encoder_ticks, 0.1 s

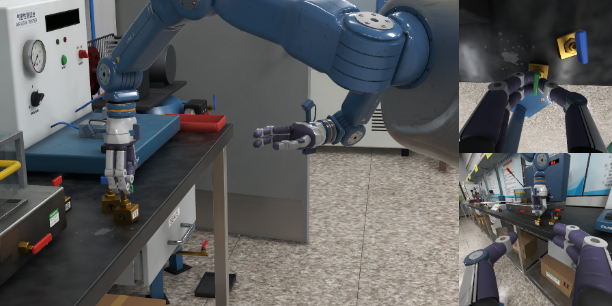R joints 91 -1 55 91 -89 -56, 622 16 120, 1 100 0, 100 -1 -1, 58, tips 0 -38 145, 12 37 146, -12 37 147. L joints 113 15 60 -11 -54 124, 643 371 76, -6 5 -100, 66 -75 -8, 1, tips 0 11 145, 12 -7 146, -12 -8 146. Torso joints 789. Camera -739 1009 561, 81 -53 -27, -55 -84 -2
3079,2040,2679,3083,1032,1415,58,0,-38,145,12,37,146,-12,37,147,3328,2222,2726,1920,1429,3457,1,0,11,145,12,-7,146,-12,-8,146,789

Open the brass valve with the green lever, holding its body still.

3077,2039,2677,3083,1032,1416,58,0,-39,145,12,37,146,-12,37,146,3322,2221,2721,1921,1436,3457,0,0,-19,125,12,16,134,-12,20,129,789
